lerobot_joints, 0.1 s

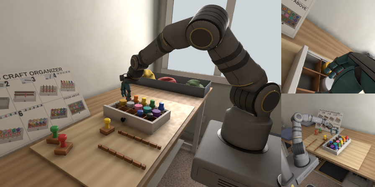R joints -47 41 -60 102 36 24 6, 570 -32 141, 1 0 -100, 86 -51 1, 40, tips 12 13 104, 18 66 105, 3 65 105. Torso joints 507. Base. Camera 119 590 421, 48 -82 -32, -85 -52 4
{"j1.pos": -47.5, "j2.pos": 41.3, "j3.pos": -60.0, "j4.pos": 101.7, "j5.pos": 36.5, "j6.pos": 24.5, "j7.pos": 6.4, "grip.pos": 49, "thumb_x.pos": 12.3, "thumb_y.pos": 12.9, "thumb_z.pos": 104.1, "index_x.pos": 18.1, "index_y.pos": 65.7, "index_z.pos": 105.2, "middle_x.pos": 2.9, "middle_y.pos": 65.0, "middle_z.pos": 104.7, "t1.pos": 506.6, "forward.pos": 0.0, "left.pos": 0.0, "turn_left.pos": 0.0}

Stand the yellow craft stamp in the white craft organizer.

{"j1.pos": -47.3, "j2.pos": 41.3, "j3.pos": -59.9, "j4.pos": 101.7, "j5.pos": 36.5, "j6.pos": 24.5, "j7.pos": 6.3, "grip.pos": 50, "thumb_x.pos": 12.5, "thumb_y.pos": 12.7, "thumb_z.pos": 104.1, "index_x.pos": 18.1, "index_y.pos": 65.8, "index_z.pos": 105.2, "middle_x.pos": 2.9, "middle_y.pos": 65.1, "middle_z.pos": 104.7, "t1.pos": 506.5, "forward.pos": -0.1, "left.pos": 55.2, "turn_left.pos": 0.0}
